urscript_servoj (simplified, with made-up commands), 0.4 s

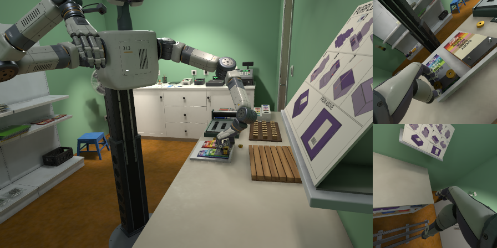R joints 73 72 -36 124 -102 99 -136, 456 -327 524, 0 0 -100, 100 0 0, 96, tips 15 -12 123, 21 106 124, 4 106 125, -13 107 122, -28 104 102. L joints 68 36 -109 63 -63 78 43, 460 264 54, 0 0 -100, 91 42 0, 16, tips 17 -31 124, 24 -64 126, 6 -61 124, -10 -41 58, -22 -40 52. Torso joints 915. Base. Camera 1233 -605 559, -74 60 -29, 64 77 -5
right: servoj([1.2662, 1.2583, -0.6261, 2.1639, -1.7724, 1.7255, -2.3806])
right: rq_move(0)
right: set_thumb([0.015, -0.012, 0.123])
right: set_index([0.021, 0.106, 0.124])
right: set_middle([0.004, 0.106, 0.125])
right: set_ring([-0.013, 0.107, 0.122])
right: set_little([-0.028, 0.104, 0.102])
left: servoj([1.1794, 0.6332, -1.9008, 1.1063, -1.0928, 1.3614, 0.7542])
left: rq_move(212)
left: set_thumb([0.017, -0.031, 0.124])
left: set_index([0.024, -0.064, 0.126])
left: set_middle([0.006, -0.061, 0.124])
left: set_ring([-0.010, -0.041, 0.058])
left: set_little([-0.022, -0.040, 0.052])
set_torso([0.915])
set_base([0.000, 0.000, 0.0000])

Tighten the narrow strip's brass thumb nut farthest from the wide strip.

right: servoj([1.2684, 1.2554, -0.6265, 2.1650, -1.7732, 1.7290, -2.3781])
left: servoj([1.1788, 0.6271, -1.9030, 1.0988, -1.0987, 1.3723, 0.7308])
left: rq_move(251)
left: set_thumb([0.015, -0.052, 0.116])
left: set_index([0.022, -0.049, 0.121])
left: set_middle([0.005, -0.055, 0.122])
left: set_ring([-0.010, -0.043, 0.056])
left: set_little([-0.022, -0.042, 0.051])
